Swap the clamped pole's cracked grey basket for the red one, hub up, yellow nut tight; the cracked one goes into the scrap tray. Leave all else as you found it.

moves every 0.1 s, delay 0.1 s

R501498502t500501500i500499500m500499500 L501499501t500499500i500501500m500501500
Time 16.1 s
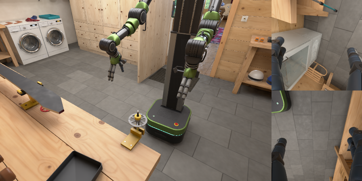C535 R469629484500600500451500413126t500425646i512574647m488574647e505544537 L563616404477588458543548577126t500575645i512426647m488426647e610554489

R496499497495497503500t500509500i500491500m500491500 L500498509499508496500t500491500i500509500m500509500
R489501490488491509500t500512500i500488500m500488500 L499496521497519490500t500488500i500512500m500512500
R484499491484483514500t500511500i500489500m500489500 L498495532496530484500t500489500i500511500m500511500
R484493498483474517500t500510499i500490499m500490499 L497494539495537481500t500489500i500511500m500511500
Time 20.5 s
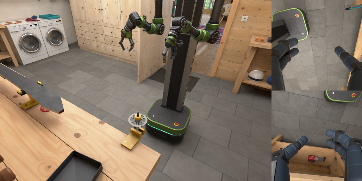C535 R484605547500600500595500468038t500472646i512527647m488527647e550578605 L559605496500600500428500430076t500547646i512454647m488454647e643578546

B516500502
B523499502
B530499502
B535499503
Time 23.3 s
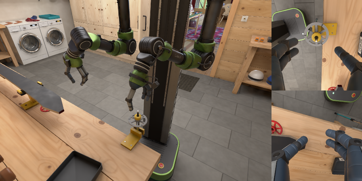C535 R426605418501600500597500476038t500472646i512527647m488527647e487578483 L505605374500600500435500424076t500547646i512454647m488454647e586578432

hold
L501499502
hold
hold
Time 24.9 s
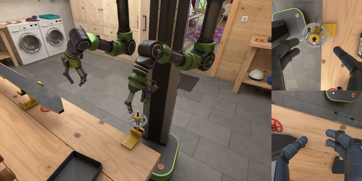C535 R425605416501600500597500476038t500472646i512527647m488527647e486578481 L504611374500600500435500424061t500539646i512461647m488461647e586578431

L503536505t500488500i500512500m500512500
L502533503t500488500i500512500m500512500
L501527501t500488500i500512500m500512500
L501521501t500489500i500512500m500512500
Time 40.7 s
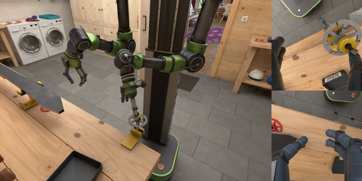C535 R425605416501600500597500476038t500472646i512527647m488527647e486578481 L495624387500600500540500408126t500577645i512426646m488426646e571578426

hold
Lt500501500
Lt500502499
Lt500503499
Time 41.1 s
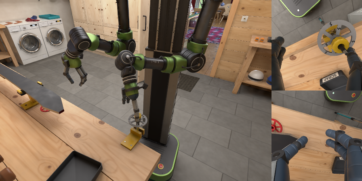C535 R425605417501600500597500476038t500472646i512527647m488527647e486578481 L497625384500600500541500409126t500572647i512426646m488426646e572578426

L501499500
L502499499t500497499i500504500m500505500
L508499493500499500500t500488500i500512500m500513500
L514499487i500512500
L518498482t500489500i500511500m500512500
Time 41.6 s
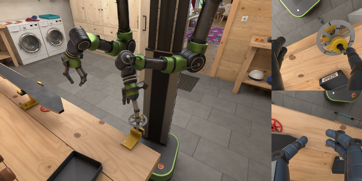C535 R425605417501600500597500476038t500472646i512527647m488527647e486578481 L497624383500600500541500409122t500570646i512431647m488431647e572578425

L519498482500499500500t500489500i500511500m500512500
L517498484t500489500i500511500m500512500
L513499487499499500500t500489500i500511500m500512500
L509499493t500489500i500511500m500512500
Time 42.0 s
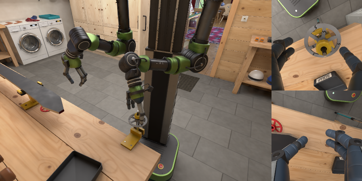C535 R425605416501600500597500476038t500472646i512527647m488527647e486578481 L503624377500600501542501409089t500554646i512447647m488448647e575578426

Lt500489500i500511500m500512500
L502499500t500489500i500512500m500512500
Lt500489500i500512500m500512500
Lt500488500i500512500m500512500
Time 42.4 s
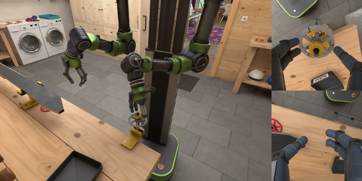C535 R425605417501600500597500476038t500472646i512527647m488527647e486578481 L505624375500600500542500409063t500541646i512460647m488462647e576578426

Lt500488500i500512500m500512500
Lt500488500i500512500m500512500
Lt500487500i500513500m500512500
Lt500497499i500502499m500502499
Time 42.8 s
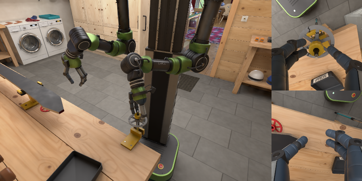C535 R425605417501600500597500476038t500472646i512527647m488527647e486578481 L505624375500600500542500409039t500529646i512472647m488474647e576578426

Lt500492498i500506499m500506499
Lt500498500i500501500m500501500
Lt500492498i500506499m500506499
Lt500489497i500508498m500509498
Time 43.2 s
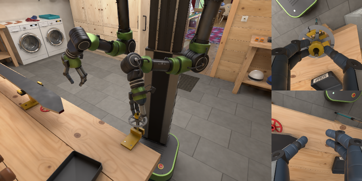C535 R425605417501600500597500476038t500472646i512527647m488527647e486578481 L505624375500600500542500409026t500522645i512479646m488480646e576578426

Lt500487495i500509497m500510496
Lt500488496m500510497
Lt500491497i500506498m500508497
hold
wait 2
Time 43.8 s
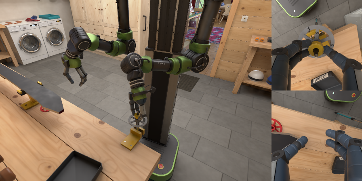C535 R425605417501600500597500476038t500472646i512527647m488527647e486578481 L505624375500600500542500409023t500521645i512481646m488480646e576578426

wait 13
L501497501
L501496501
L501496501
hold
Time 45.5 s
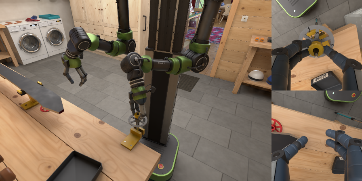C535 R425605417501600500597500476038t500472646i512527647m488527647e486578481 L505623375500600500542500409023t500521645i512481646m488480646e576578426

hold
L501499500
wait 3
R513500495498496499500 L501487501
R526500489496492498500 L502475500
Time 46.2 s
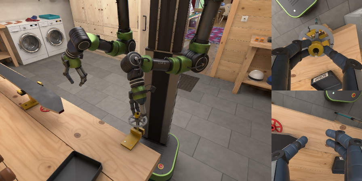C535 R425605417501600500597500476038t500472646i512527647m488527647e486578481 L505623375500600500542500409023t500521645i512481646m488480646e576578426

R542501481493487496500 L507462495500499500500
R552501475491484495500 L515458488
R561502471489481494500 L530467476500498500500
R566502468488479494500 L543481465500497500500
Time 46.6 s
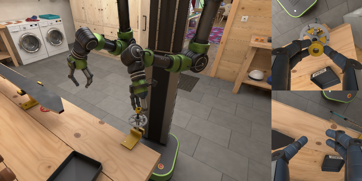C535 R436605411504600495599495488038t500472646i512527647m488527647e487577485 L506613374500600500543500410023t500521645i512481646m488480646e575578425

R569503467488478493500 L553493457500497500500t500490497i500507498m500510497
R570503466487478493500 L556497454500496500500t500488496i500508498m500511497
R570503466487478492500 L556498454t500487495i500509497m500512496
R570503466487478492500 L555498455499496499500
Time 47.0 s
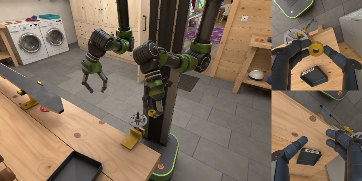C535 R457606400513598484599489513038t500472646i512527647m488527647e485577491 L521608361499600501546501411023t500520645i512481646m488480646e579578426

R570503466488478492500 L552499458499497499500
R570503466488478493500 L548499461499497499500
R569503466487478493500 L542499466499497500500
R566504467488479493500 L536499470
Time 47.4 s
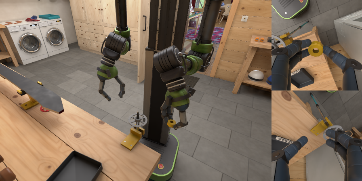C535 R480608388525594476591485538038t500472646i512527647m488527647e481577491 L538608346500600501549501413022t500520644i512481646m488480646e580578426

R560509471489481493500 L530499476499498500500
R551516475490484494500 L524499481t500492498i500506499m500509497
R534527484493489496500 L515499489
R518535492
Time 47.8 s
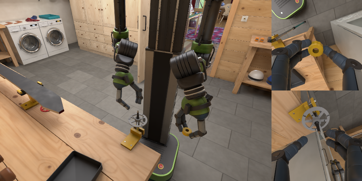C535 R502611376538588471578486561038t500472646i512527647m488527647e478577486 L550608336499600500551501414023t500520645i512481646m488480646e579578424

R507537498
R502535500 L500499501
R500529501
R500522501
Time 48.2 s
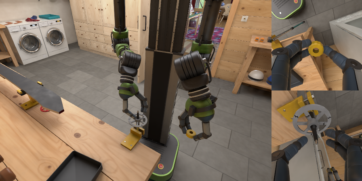C535 R505622375540587471576486564038t500472646i512527647m488527647e478577487 L551608335500600500551500414023t500521645i512481647m488480646e580578424

R500514501
hold
R500502501
hold
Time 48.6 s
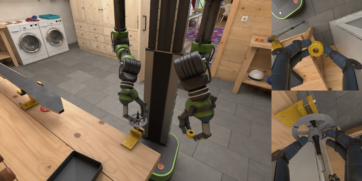C535 R505628375540587471576486564038t500472646i512527647m488527647e478577487 L551608335500600500551500414023t500521645i512481647m488480646e579578424

hold
hold
L500499501
hold
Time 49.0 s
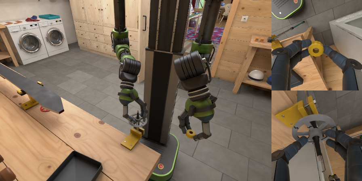C535 R505628375540587470576486564038t500472646i512527647m488527647e478577487 L551608335500600500551500414023t500521645i512481647m488480646e579578424

R499499500 L499499501
hold
hold
R500500501
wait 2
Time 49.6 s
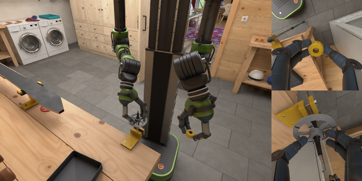C535 R505628374540587470576486564038t500472646i512527647m488527647e478577487 L550608335500600500551500414023t500521645i512481647m488480646e579578424

Rt500509500i500491500m500491500
Rt500503499i500498499m500498499
Rt500508497i500493498m500493498
Rt500514495i500489496m500489496
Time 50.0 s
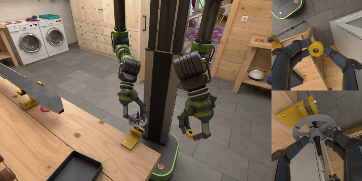C535 R505628375540587470576486564029t500477646i512523647m488522647e478577487 L550608335500600500551500414023t500521645i512481647m488480646e579578424

Rt500518494i500486496m500486496
Rt500514495
R501493502i500487497
R501483502t500512496i500485496
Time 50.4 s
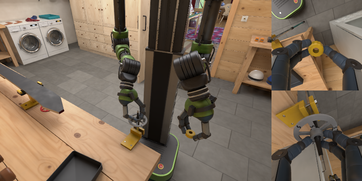C535 R505628374540587470576486564016t500482643i512521646m488511643e478577487 L550608335500600500551500414023t500521645i512481647m488480646e579578424

R501468502
R501454502t500512496m500499500
R493451494500502500500i500483494m500498500
R478459481500505500500
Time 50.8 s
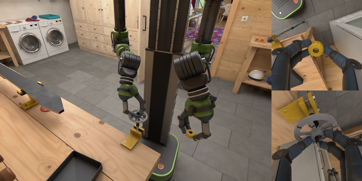C535 R505617375540587470576487564014t500484643i512521647m488508642e478577486 L550607336500600500551500414023t500521645i512481647m488480646e579578424

R463475468500509500500
R453491460500512500500
R450505457500513500500
R450517458500514500500
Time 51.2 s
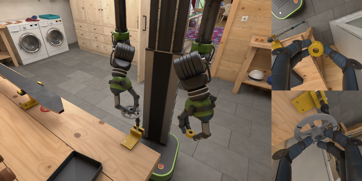C535 R495609366538587467581486557013t500484643i512521647m488507642e481578478 L550608335500600500551500414023t500521645i512481647m488480646e579578424

R450524459500514500500
R451528459500514501500i500481493
R451529459500514501500
R451530459499514501500
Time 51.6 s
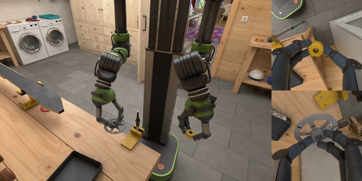C535 R478616352533586462589485544013t500484643i512521647m488507642e481578466 L550608335500600500551500414023t500521645i512481647m488480646e579578424

R452530460499514501500
R454528461499514501500
R458526464500513501500
R462523468500511501500
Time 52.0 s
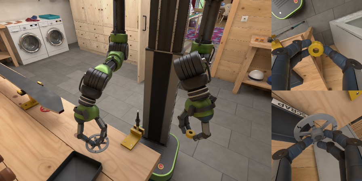C535 R462626338527587458594486530013t500484643i512521647m488507642e478576453 L550608335500600500551500414023t500521645i512481647m488480646e579578424

R468520473500510501500
R473516478499508501500
R481511484499506501500
R489506491
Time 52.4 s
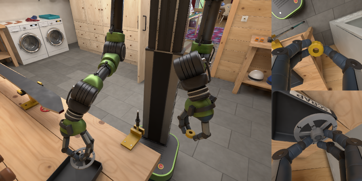C535 R450633328521587455597486519013t500484643i512521647m488507642e474572441 L550608335500600500551500414023t500521645i512481647m488480646e580578424

R495502497
R499500500500501500500
hold
hold
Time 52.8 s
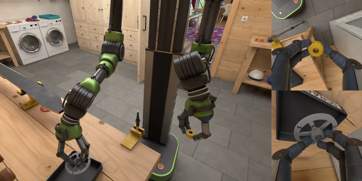C535 R447635326519587454598486516013t500484643i512521647m488507642e473571438 L550608335500600500551500414023t500521645i512481647m488480646e580578424

R498507494
R495515488
R494524486
R496528489
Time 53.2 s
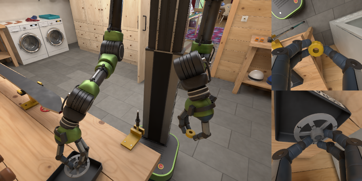C535 R447638323520587454598486516013t500484643i512521647m488507642e472570435 L550607336500600500551500414023t500521645i512481647m488480646e580578424

R498528495
R500525499
R500520501
R501515502
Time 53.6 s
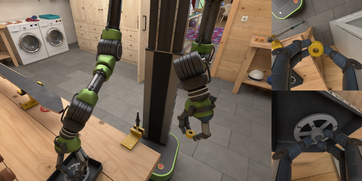C535 R446647321520587454598486516013t500484643i512521647m488507642e471566429 L550608335500600500551500414023t500521645i512481647m488480646e580578424

R500509502t500510497i500480493
R500504501
hold
hold
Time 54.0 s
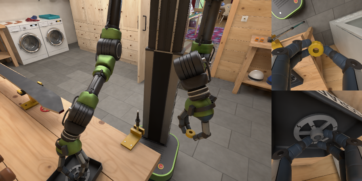C535 R446650321520586454598486516014t500483644i512521646m488507642e470565427 L550607336500600500551500414023t500521645i512481647m488480646e580578424

Rt500513496i500482493m500499500
hold
R500499501500500500500
hold
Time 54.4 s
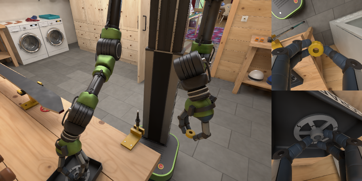C535 R445650321520586454598486516013t500483645i512521646m488506642e470565427 L550608335500600500551500414023t500521645i512481647m488480646e579578424

hold
Ri500480493m500499500
Rt500508497i500488496
Rt500501500i500498500m500501500
Rt500499500i500501500m500502500
Rt500497500i500502500m500503500
Rt500496500i500503500m500504501
